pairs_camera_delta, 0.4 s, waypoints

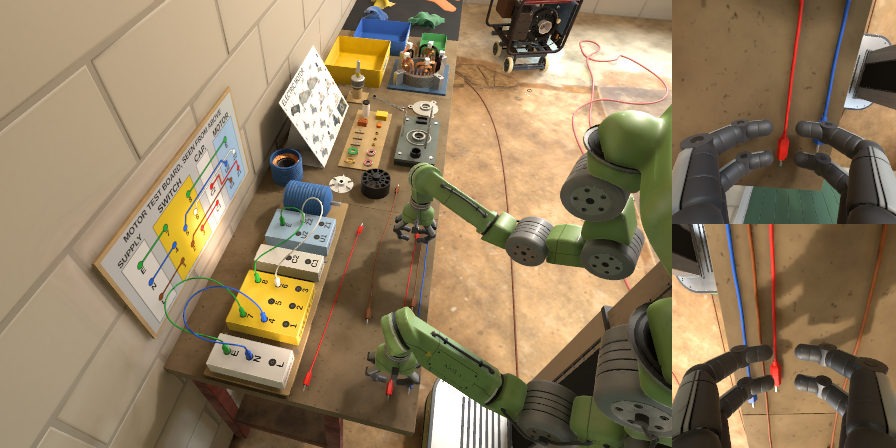R 246 41 1292, 1 65 76, -97 -18 17, 21, tips 18 -18 131, 18 19 131, -18 19 131, -18 -18 131. L 138 376 1010, 2 64 77, 98 12 -12, 21, tips 18 18 130, 18 -19 131, -18 -19 131, -18 18 130. Base. Camera 1042, -1 -65 -76

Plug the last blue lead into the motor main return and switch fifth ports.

R: position x=+6 y=-2 z=+1 rotation rx=-0.2 ry=-0.3 rz=+0.3 grip=+1 index index_x=+0 index_y=+1 index_z=+0 middle middle_x=+0 middle_y=+1 middle_z=+0 ring ring_x=+0 ring_y=+0 ring_z=+0 | L: position x=+6 y=-4 z=+0 rotation rx=-0.2 ry=-0.3 rz=+0.3 grip=-1 thumb thumb_x=+0 thumb_y=+1 thumb_z=+0 index index_x=+0 index_y=+1 index_z=+0 middle middle_x=+0 middle_y=+0 middle_z=+0 ring ring_x=+0 ring_y=+0 ring_z=+0 | base forward=-50 left=-36 turn_left=+0.1
